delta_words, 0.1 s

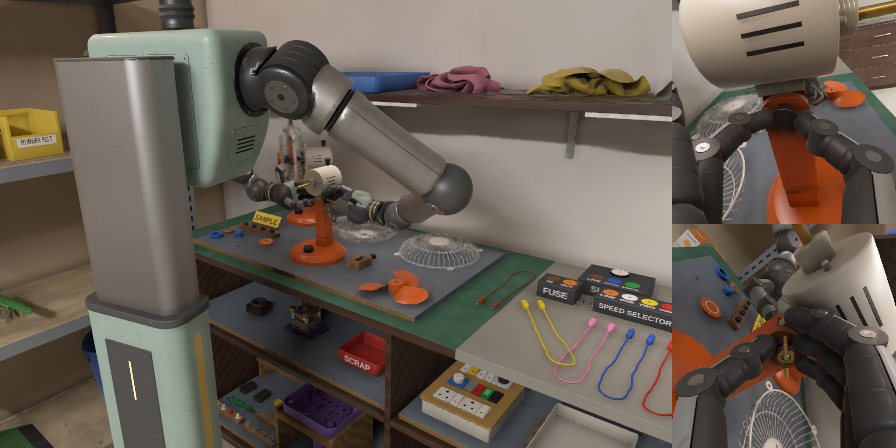R -26 404 1428, -77 -1 63, 33 -86 39, 13, tips 0 -16 144, 23 9 145, 0 15 146, -23 15 146. L -73 411 1483, 81 -2 -59, -57 26 -78, 14, tips 0 17 144, 23 -87 142, 0 -15 146, -23 -87 142. Base. Camera 1369, -1 31 95, 100 2 0

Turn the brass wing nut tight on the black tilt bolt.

R right 5 near 3 tipaway 0 close 1t500500501i500505501m500500500r500499500 L right 0 tipaway 0 close 14t500474487i500498498m500544469r500498498 B500500500
